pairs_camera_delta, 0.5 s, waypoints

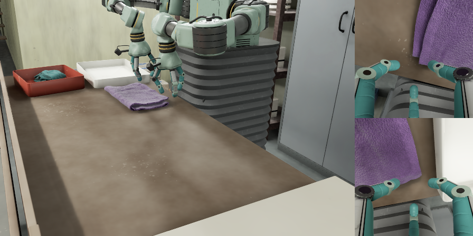R -148 -186 1488, 9 90 43, 27 -44 86, 61, tips 0 -38 146, 33 19 147, -33 19 146. L -21 -105 1291, 9 90 43, -96 -3 26, 60, tips 0 38 147, 33 -19 146, -33 -19 147. Base. Camera 440, 2 -93 -37

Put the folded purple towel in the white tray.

R: position x=+13 y=-10 z=-33 rotation rx=-6.1 ry=-17.2 rz=+3.9 grip=+1 thumb thumb_x=+0 thumb_y=+0 thumb_z=+0 index index_x=+0 index_y=+0 index_z=+0 middle middle_x=+0 middle_y=+0 middle_z=+0 | L: position x=-18 y=-28 z=+13 rotation rx=-5.8 ry=+8.7 rz=+15.1 thumb thumb_x=+0 thumb_y=+0 thumb_z=+0 index index_x=+0 index_y=+0 index_z=+0 middle middle_x=+0 middle_y=+0 middle_z=+0 | base forward=+0 left=+0 turn_left=+0.0
